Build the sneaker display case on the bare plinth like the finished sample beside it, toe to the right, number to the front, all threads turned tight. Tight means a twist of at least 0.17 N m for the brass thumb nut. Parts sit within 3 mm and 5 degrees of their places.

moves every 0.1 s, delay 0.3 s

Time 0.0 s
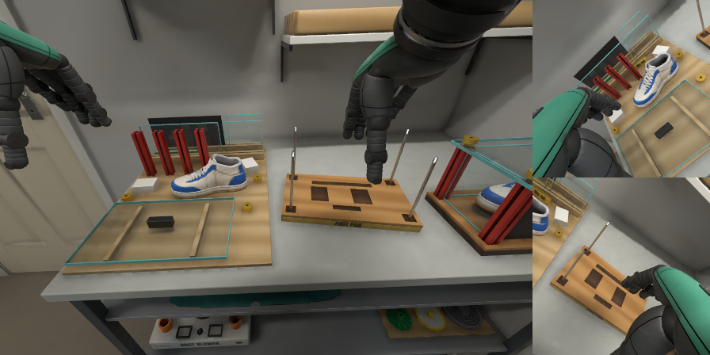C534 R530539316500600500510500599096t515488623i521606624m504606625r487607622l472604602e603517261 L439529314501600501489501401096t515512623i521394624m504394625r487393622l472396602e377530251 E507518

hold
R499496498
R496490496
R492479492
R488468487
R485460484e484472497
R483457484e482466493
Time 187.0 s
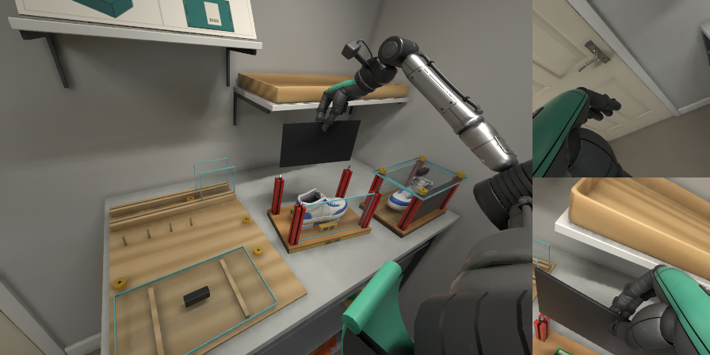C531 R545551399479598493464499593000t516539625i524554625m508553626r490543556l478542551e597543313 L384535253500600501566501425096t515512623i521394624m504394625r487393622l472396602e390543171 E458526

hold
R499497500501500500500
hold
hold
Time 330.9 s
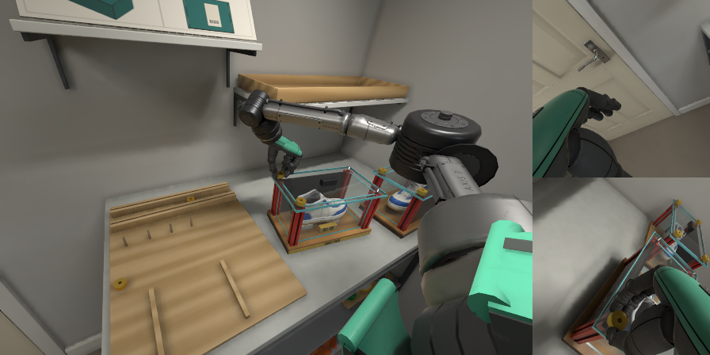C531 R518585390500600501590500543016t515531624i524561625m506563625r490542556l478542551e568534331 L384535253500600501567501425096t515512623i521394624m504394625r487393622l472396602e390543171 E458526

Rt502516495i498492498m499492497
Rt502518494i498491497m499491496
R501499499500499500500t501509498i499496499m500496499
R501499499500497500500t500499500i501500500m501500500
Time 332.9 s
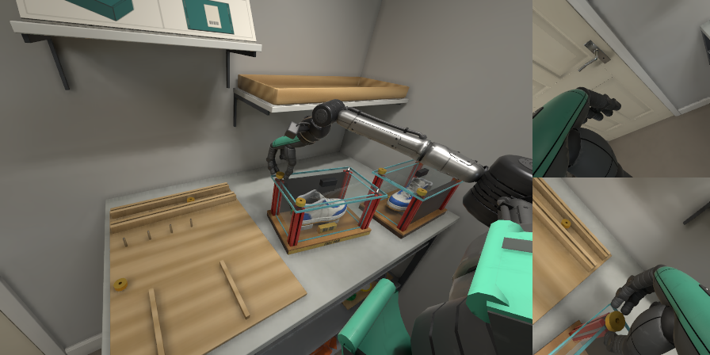C531 R518585390502600499423502564029t515525625i524568626m507568625r490540563l478540557e595544316 L384535253500600501567501425096t515512623i521394624m504394625r487393622l472396602e390543171 E458526

R500500501500449501500l501500501
R499502499500468501500
hold
R501499499500498500500
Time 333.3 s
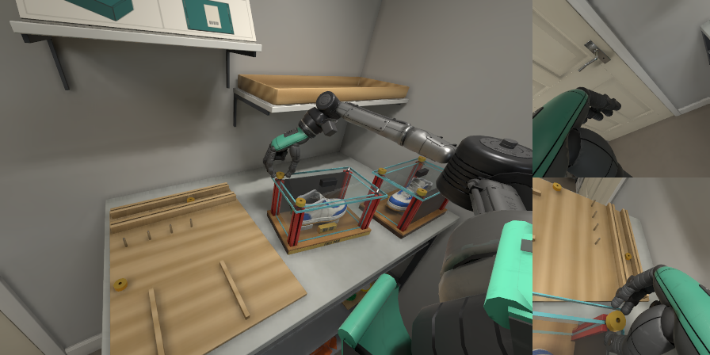C531 R518585390501600499400501493029t515525625i524568626m507568625r490540566l478539559e586540323 L384535253500600501567501425096t515512623i521394624m504394625r487393622l472396602e390543171 E458526

hold
hold
R500500501t500502500i499498500m500499500
R500500501501501499500t500506500i499494500m500495500
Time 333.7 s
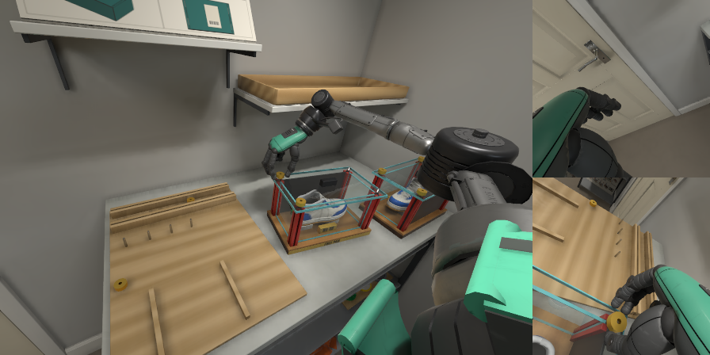C531 R518585389500600499403500474029t515525625i524568626m507568625r490540566l479539559e579539327 L384535253500600501567501425096t515512623i521394624m504394625r487393622l472396602e390543171 E458526

Rt500506500
R500500500500502500500t500506500i500494500m500495500
R500500500500506500500t500500499i500494500m500495500
R500500500500513500500i500496500m500500499
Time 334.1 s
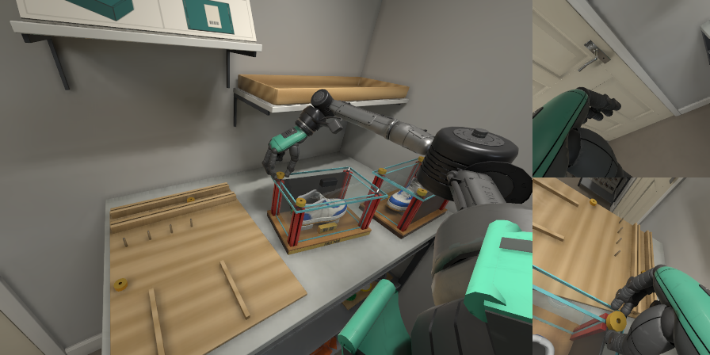C531 R518586390501600500403501475023t515528625i523565626m507565625r490540566l479539559e579538327 L384535253500600501567501425096t515512623i521394624m504394625r487393622l472396602e390543171 E458526

R500500500500528500500t501510497i500496498m499496498r500500499
R501500500500542500500t502520495i499494497m499493497r500500497l500500498
R501500500501550500500t502522494i499493497m499492497
R500499500501552501500t502518495r500500497l501500497
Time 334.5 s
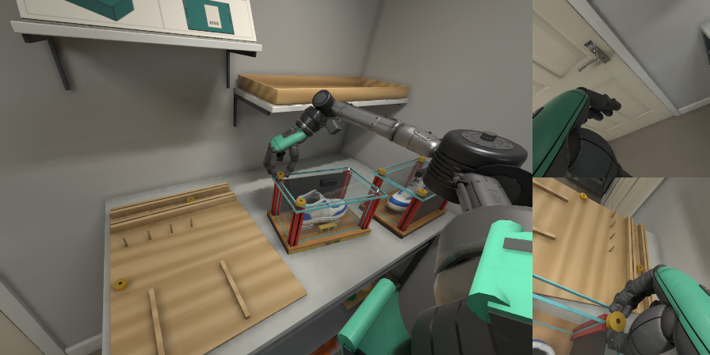C531 R518586390501600499401501487020t515528624i524561626m507563625r490540566l479539559e582539326 L384535254500600501567501425096t515512623i521394624m504394625r487393622l472396602e390543171 E458526

R499499501501553501500t502518495i498490497m500491497r500500497
R499500501501553501500t503520493i497489496m500490496r500500497l501501498
R499500501500553500500t503521493r500500497l500500498
R499499501500553500500t503522492r500500497l500500498
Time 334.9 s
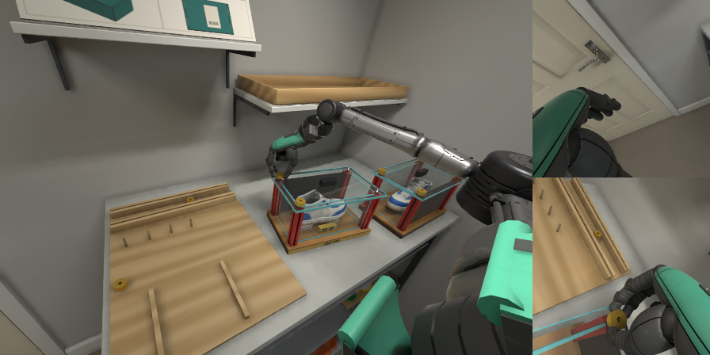C531 R518586390501600499414501552016t515532624i525562625m506563625r490540563l479540557e593543318 L384535254500600501567501425096t515512623i521394624m504394625r487393622l472396602e390543171 E458526

R499500502500553500500l500500498
R500499502501553500500r500501497l500501498
R500499501501553500500e471484523 Le499500500
R500499502500554499500
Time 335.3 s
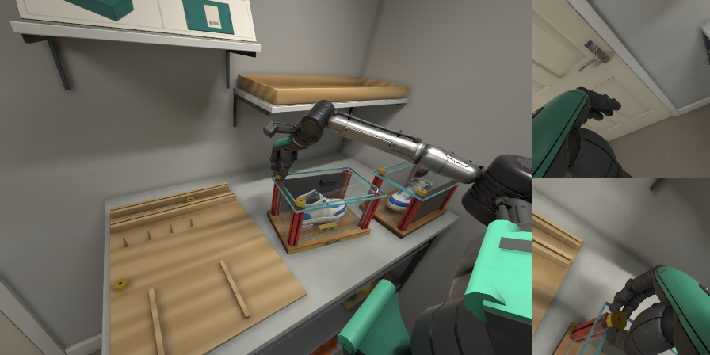C531 R517586390500600499470501595015t514531624i524561625m506562625r490540560l479540554e594544316 L384535253500600501567501425096t515512623i521394624m504394625r487393622l472396602e390543171 E458526

R501499502500554499500t505521493r500501499l500501499
R501500501500554499500
R501499501500554499500
R501499501499550499500r499501499l500500499e455489517
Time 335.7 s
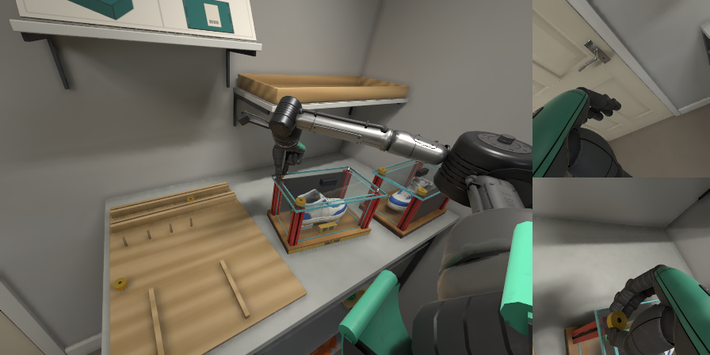C531 R517585390500600500541500591015t514531624i524561625m506562625r490541557l479541552e585539324 L384535253500600501567501425096t515512623i521394624m504394625r487393622l472396602e390543171 E458526

R501499500499533499500
hold
R501499500
R501499500499501500500
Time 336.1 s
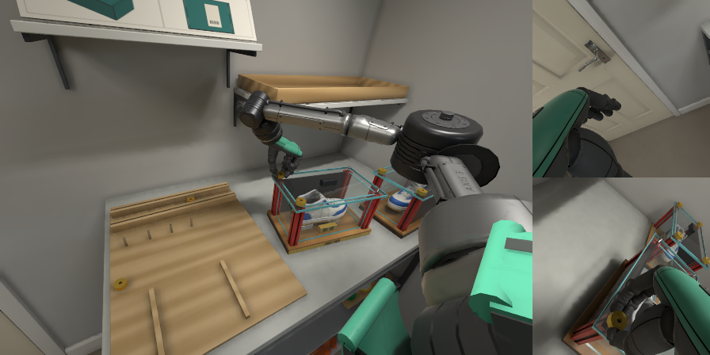C531 R518586390500600501589499545016t514531624i524561625m505562625r490542556l478542551e568535332 L384535253500600501566501425096t515512623i521394624m504394625r487393622l472396602e390543171 E458526

hold
hold
R501499500500498499500t502511497i499495498m500495498
R501498500500495499500t499500500i500499500m500499500
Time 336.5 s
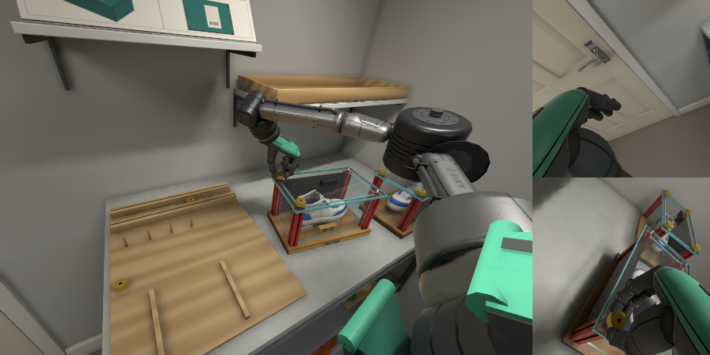C531 R518586390500600501592499539016t515531624i524561625m505562625r490542556l478541551e565534332 L384536254500600501566501425096t515512623i521394624m504394625r487393622l472396602e390543171 E458526

R501498500500490500500t500499500i500501500m500501500
R500497500500482500500t500499500i500502500m500502500
R500497500500466500500t500499500i500502500m500503500
R500497500500451500500t500498500i500503500m500503500
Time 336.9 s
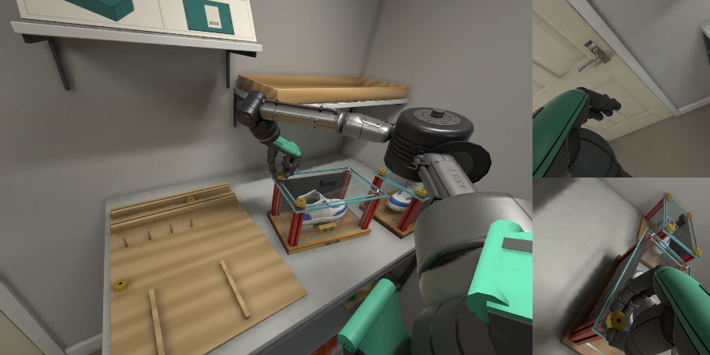C531 R518586390501600500590499543018t515529625i524562625m505562625r490542556l478541551e565534332 L384536254500600501567501425096t515512623i521394624m504394625r487393622l472396602e390543171 E458526

R501498500499443500500t500496499i500505500m500504500r500500503l500499503
R501500499499441500500m501503500r500499504
R501500499500441500500r501497505l501498506
R500500499500441500500r500499506
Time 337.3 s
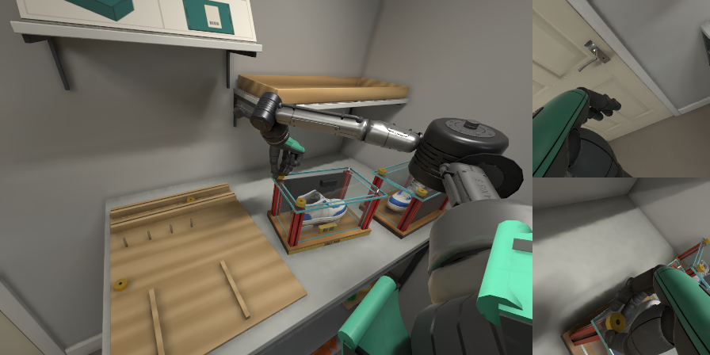C531 R518585390501600500558499582024t515527625i524564625m505566625r490542556l478541551e576536329 L384536254500600501567501425096t515512623i521394624m504394625r487393622l472396602e390543171 E458526

R500500500500442500500t500501500l500500503
R500501500500443501500r500501503l500500502
R500500500499445501500r500500502l500500502
R501500500499446501500r500500502
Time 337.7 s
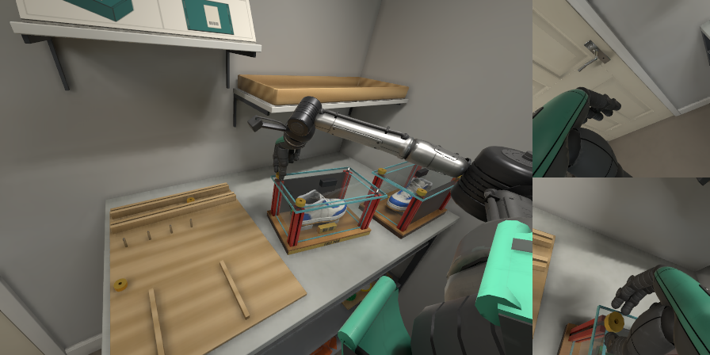C531 R517585390502600500481501598029t515525624i524568625m506568625r490540563l479539557e591542319 L384535254500600501566501425096t515512623i521394624m504394625r487393622l472396602e390543171 E458526

R500500500499446501500
R500501500499445501500r500500501l501500501
R500502499499443500500e471486523 Le499500500
R500502500500442500500
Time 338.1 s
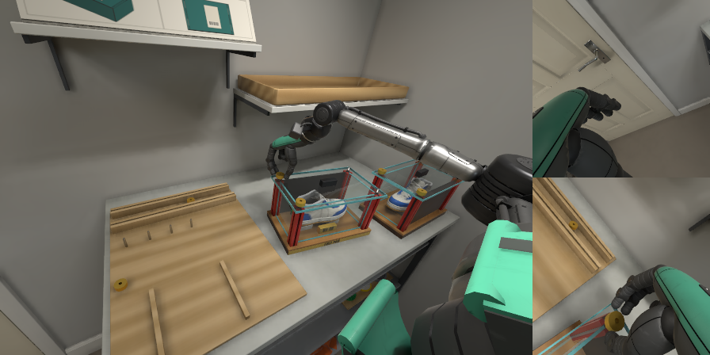C531 R518585390502600499419502558028t515525624i524568625m506568625r490540566l478539559e594544316 L384535254500600501567501425096t515512623i521394624m504394625r487393622l472396602e390543171 E458526

R500499501501456501500
R499501499500477501500
hold
hold
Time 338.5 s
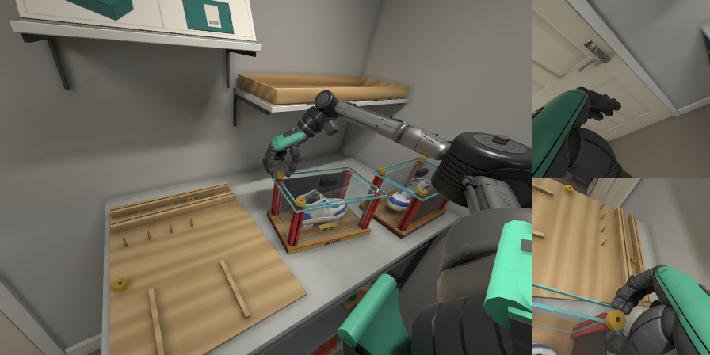C531 R518585390502600500401502485028t515526624i524568625m506568625r490540566l479539560e584539324 L384535253500600501567501425096t515512623i521394624m504394625r487393622l472396602e390543171 E458526

hold
R500500500
Rt500499501m500499500
R500500500499500500500t500504501i500495500m500495500
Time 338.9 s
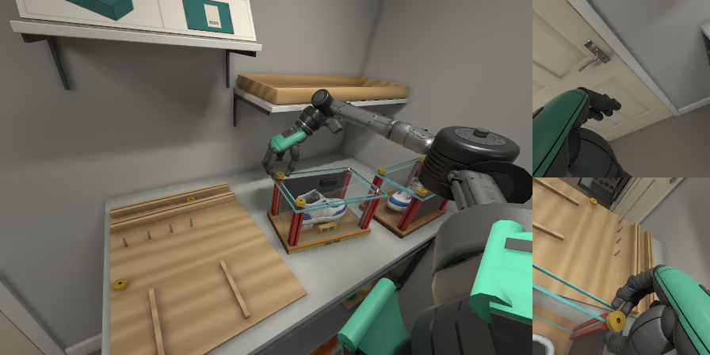C531 R518585390501600500403501474028t515526624i524568625m506568625r490540566l479539560e579538327 L384535253500600501567501425096t515512623i521394624m504394625r487393622l472396602e390543171 E458526

Rt500504500
R500500499499501500500t500506500m500494500
Rt500503500i500495500m500494500
R500500500500504500500t500501500i500495500m500499500
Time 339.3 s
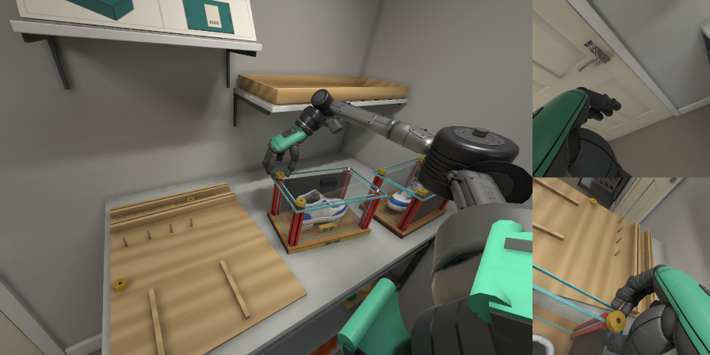C531 R518586390501600499403501474024t515527625i524566625m506566626r490540566l479539560e579538327 L384535253500600501567501425096t515512623i521394624m504394625r487393622l472396602e390543171 E458526

R500500500500509500500i500495500
R501500500500521500500t501509498i499498499m500496498r500500499
R501500500500537500500t502517495i499496498m500492497r500500497l500500497
R501500500501548500500t503519495i498495498m499491497
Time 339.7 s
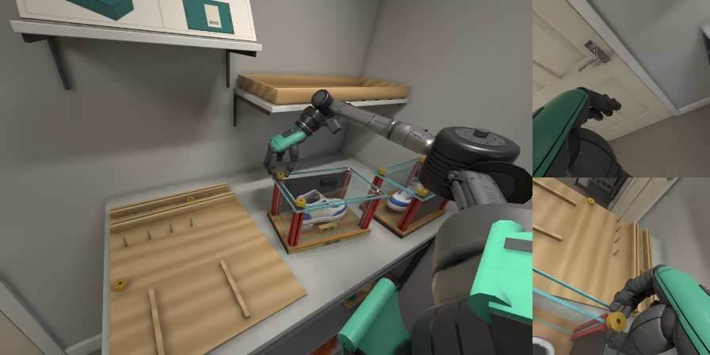C531 R518586390501600499402501478020t514528625i524561626m506562626r490540566l479539560e580538327 L384535253500600501567501425096t515512623i521394624m504394625r487393622l472396602e390543171 E458526

R500500500501552500500t503519494i498492497m499490496r500500497l501500497
R499499500501553500500t503520494i498490497m499489496r500500497l501501498
R499499501500553500500t503521493i498489496m500488495r500500497l501501498
R499499501500553500500m500489495r500500497l500500498
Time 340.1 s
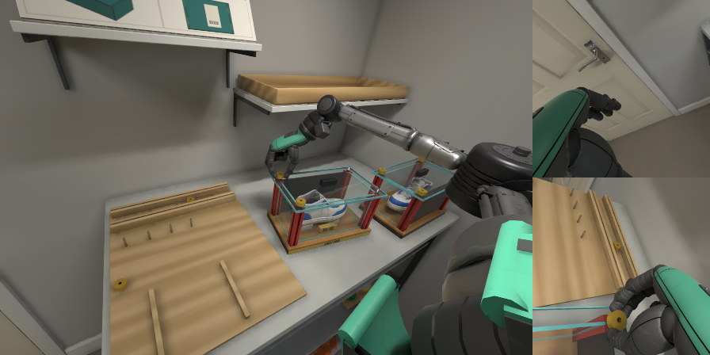C531 R518586390501600499404502529017t514531624i524562626m506562626r490540564l479539557e589542320 L384535253500600501567501425096t515512623i521394624m504394625r487393622l472396602e390543171 E458526

R499499500501553500500r500500497l500500498
R499499500501553500500l500500498
R500499500501553500500r500501497l500501498
R500499501500553499500e473484521 Le499500500
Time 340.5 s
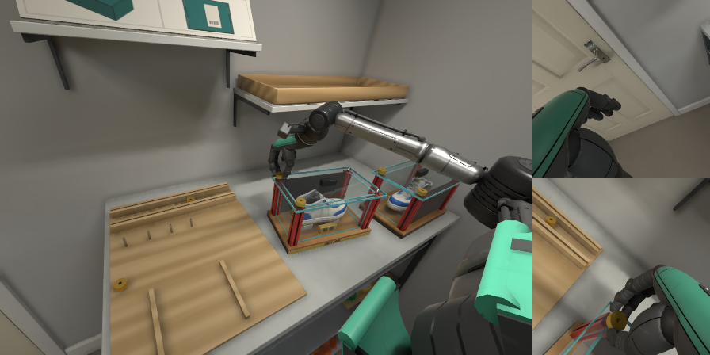C531 R518586390501600498447502585016t514530624i524561625m506561625r490540560l479540555e595544315 L384535253500600501567501425096t515512623i521394624m504394625r487393622l472396602e390543171 E458526

R500499501500553499500
R500499501500553499500t504522492r500501499l500501498
R500499500500554499500
R500499500500554499500e454484520
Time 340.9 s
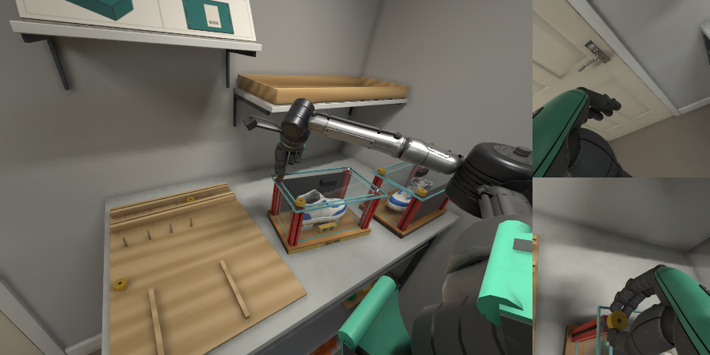C531 R517586390500600499517501599016t513530624i524561625m506561625r490541557l479541552e589542320 L384535253500600501567501425096t515512623i521394624m504394625r487393622l472396602e390543171 E458526

R500499500499553499500r499501499
R500499499499540499500
R500499499499521499500
hold
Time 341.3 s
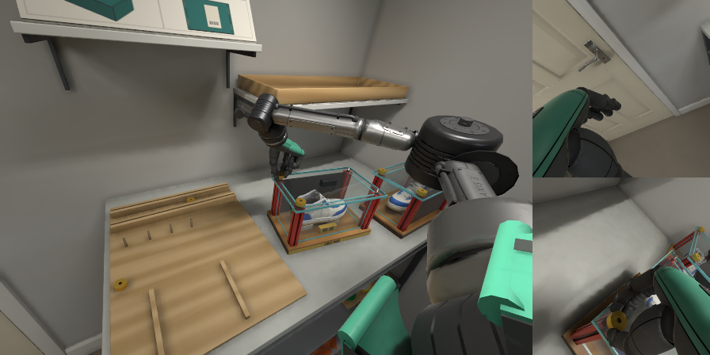C531 R518586390500600501578500563016t513530624i524561625m506561625r490542557l478542551e574536329 L384536254500600501566501425096t515512623i521394624m504394625r487393622l472396602e390543171 E458526

hold
hold
hold
R500498499
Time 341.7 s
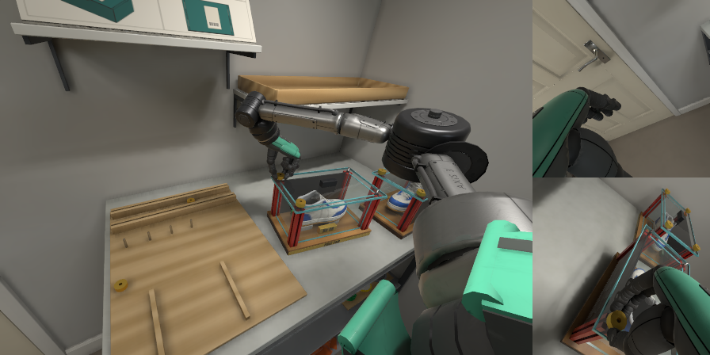C531 R518586390501600500592499539016t514531624i524562625m506561625r490542556l478542551e565534332 L384536254500600501567501425096t515512623i521394624m504394625r487393622l472396602e390543171 E458526

hold
Rt504521493r500501500
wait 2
R500497500500499500500t503515496i499492498m499492497
R500497500500496500500t500504499i500498499m500498499
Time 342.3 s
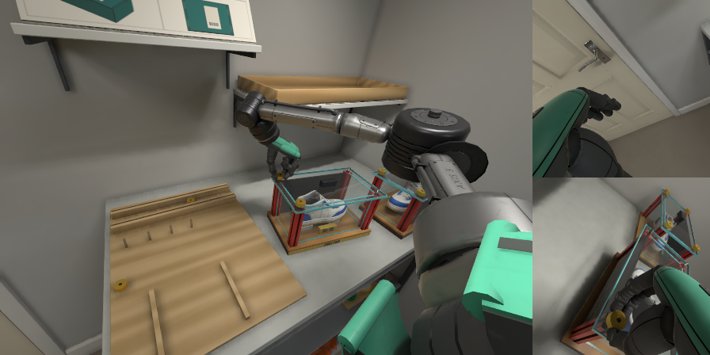C531 R518586390501600500592499539016t514531624i524562625m506561625r490543556l478542551e564534332 L384536254500600501567501425096t515512623i521394624m504394625r487393622l472396602e390543171 E458526

R500496500500489500500t500499500i500501500m500501500
R500496499500481500500t500499500m501501500
R501496500500466501500t500499500i500502500m500502500
R500498500500452501500t500498500i500502500m500502500
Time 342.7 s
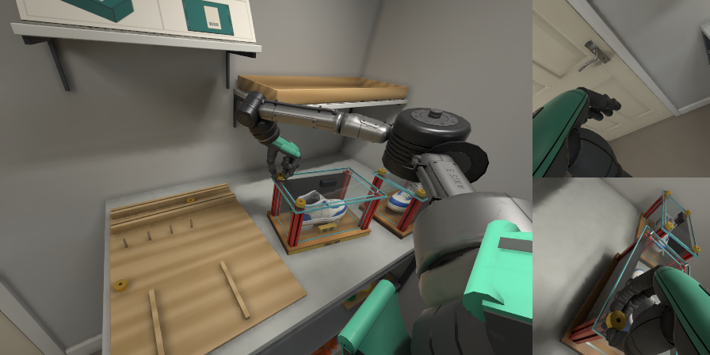C531 R518586390501600499591499541017t515530624i524562625m506561626r490543556l478542551e565534332 L384536254500600501567501425096t515512623i521394624m504394625r487393622l472396602e390543171 E458526

R500499500500443500500t500496500i500505500m500506499r500499501l500499501
R500499499500442500500t500496499i500504500m500505499r500498504l500499503
R501500499500441500500t500498500r500497506l501498506
R501500499500442501500m500501500r500499504l500499504
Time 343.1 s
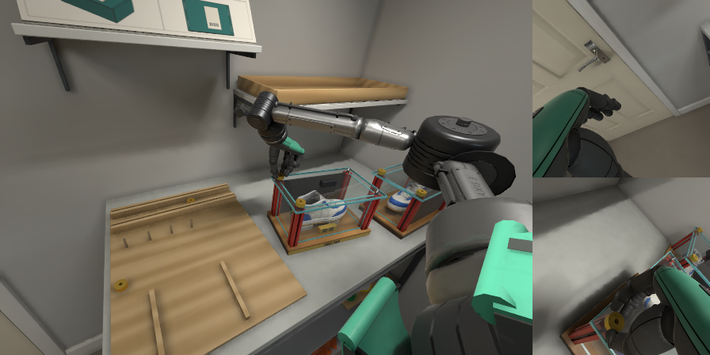C531 R518585390500600499565500576022t515528625i524564625m506564626r490543556l478542551e576536329 L384536254500600501567501425096t515512623i521394624m504394625r487393622l472396602e390543171 E458526

R500500500500442501500
R500500500499444501500t500501500m500499500r500500502l500500502
R501501500499445501500
R501501500499446501500r500500502
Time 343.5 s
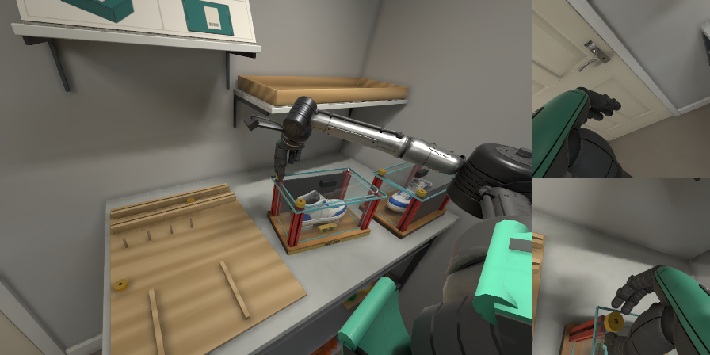C531 R517585390501600499491501600030t515524624i524568625m506569625r490540561l478540555e591543319 L384536254500600501567501425096t515512623i521394624m504394625r487393622l472396602e390543171 E458526

R500501500499446501500r500500502l501500502
R500501500499445501500r500500502
R500502500499443501500r500500502e471487523 Le499500500
R500502500500442501500l500499501
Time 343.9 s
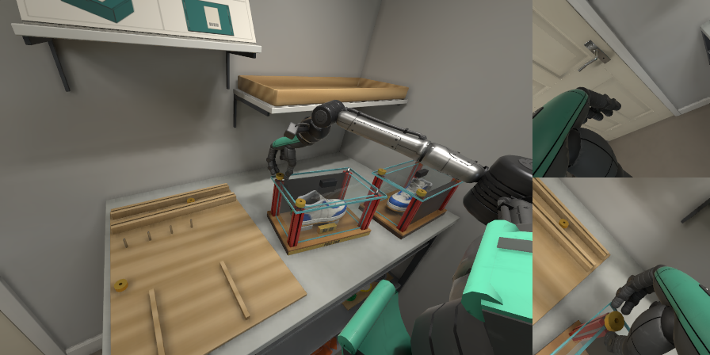C531 R518585390502600499424502565029t515525624i524568625m506568625r490540563l478540557e595544316 L384536254500600501567501425096t515512623i521394624m504394625r487393622l472396602e390543171 E458526

R500499500500455501500
R499501499500477501500
R500500499
hold
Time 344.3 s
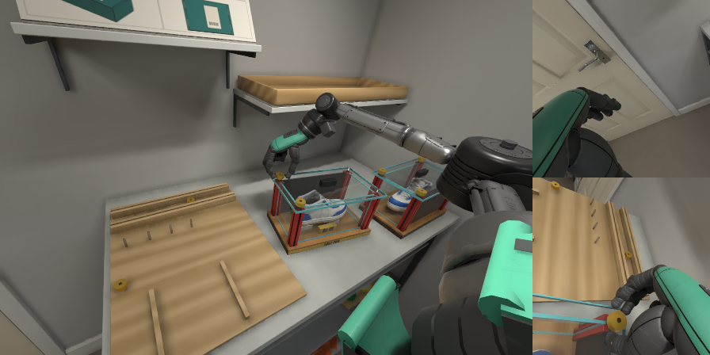C531 R518585390502600499400501494028t515525624i524568625m506568625r490541565l479539559e584539324 L384536254500600501567501425096t515512623i521394624m504394625r487393622l472396602e390543171 E458526

hold
hold
hold
R500501500
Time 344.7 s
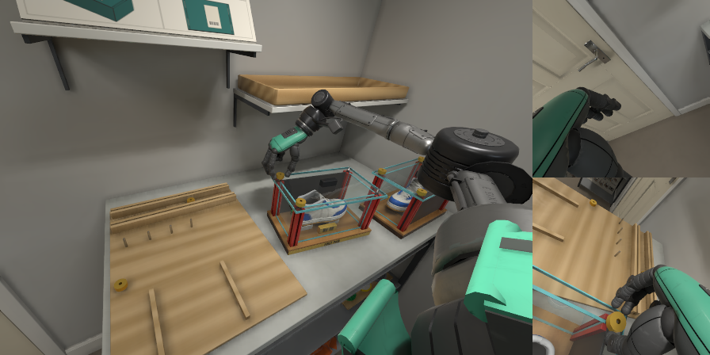C531 R518585390501600499403500474028t515525624i524568625m506568625r490541566l478539559e579539327 L384536254500600501567501425096t515512623i521394624m504394625r487393622l472396602e390543171 E458526

R500501500
hold
hold
Ri500499500
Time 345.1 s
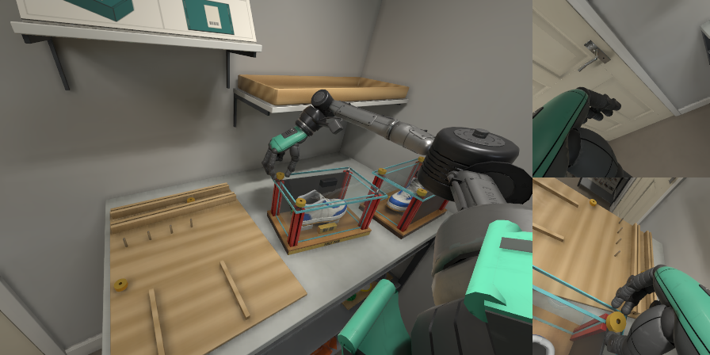C531 R518586390501600499403500474028t515525624i524568625m506568625r490541566l478539559e579539327 L384536254500600501567501425096t515512623i521394624m504394625r487393622l472396602e390543171 E458526

R500500500t500506500i500494500m500494500
Rt500508500i500492500m500492500
R500500500500501500500t501507498i499497499m500497499
R500500500500502500500t502515495i499495498m500496497r500500497l501501498
R499500500500506500500t503524491i498492496m499492495
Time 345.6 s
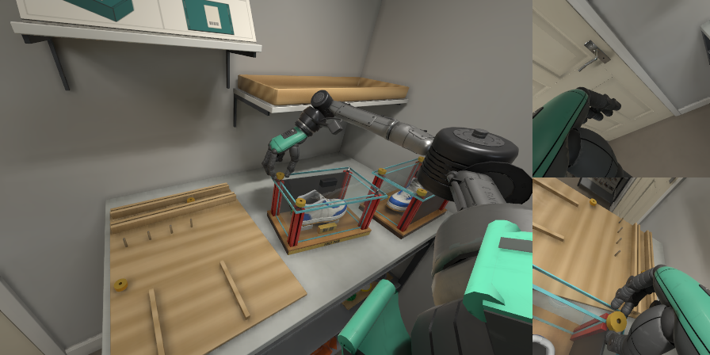C531 R518586390501600499403501474023t515527624i524565625m506565625r490541566l478539559e579539327 L384536254500600501567501425096t515512623i521394624m504394625r487393622l472396602e390543171 E458526

R499499500500512500500t502524491i499490496m499490495l501501497
R499498500500527500500t502524492i498490497m499489496r500500497l501500497
R499498501500540500500
R498498501501538501500t502521493i499492498m500491497r500500497l500500498
